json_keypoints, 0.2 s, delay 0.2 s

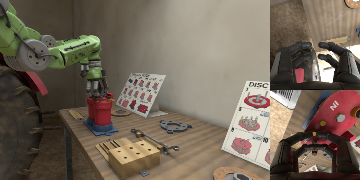R 468 2 957, 9 -11 -99, 79 61 0, 7, tips 19 -12 131, 18 11 132, -18 5 129, -18 -6 129. L 529 458 1032, 0 0 -100, -24 -97 0, 15, tips 19 15 131, 18 -16 131, -18 -15 131, -18 16 131. Base. Camera 195 -734 1109, 54 83 -14, 84 -54 2
{"right": {"points": [457.2, 15.1, 1075.9, 456.8, -6.0, 957.0, 478.2, 10.4, 957.1], "thumb": [19.0, -12.4, 130.9], "index": [18.4, 10.6, 131.6], "middle": [-18.4, 4.7, 129.0], "ring": [-18.4, -6.4, 129.4]}, "left": {"points": [529.3, 458.7, 1151.8, 524.7, 441.3, 1031.9, 532.9, 475.3, 1031.8], "thumb": [18.7, 15.5, 130.7], "index": [18.4, -15.5, 131.0], "middle": [-18.4, -15.4, 130.6], "ring": [-18.4, 15.7, 130.8]}, "base": [0.0, 0.0, 0.000]}

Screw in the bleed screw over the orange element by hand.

{"right": {"points": [456.0, 13.6, 1075.1, 445.9, -4.3, 956.2, 470.8, -1.2, 956.3], "thumb": [19.0, -13.3, 131.0], "index": [18.4, 11.6, 131.6], "middle": [-18.4, 5.7, 129.1], "ring": [-18.4, -7.5, 129.5]}, "left": {"points": [529.3, 458.6, 1151.9, 524.6, 441.2, 1032.0, 532.9, 475.3, 1031.8], "thumb": [18.7, 15.9, 130.7], "index": [18.4, -15.6, 130.9], "middle": [-18.4, -14.7, 130.6], "ring": [-18.4, 15.8, 130.8]}, "base": [-0.1, -0.1, 0.000]}
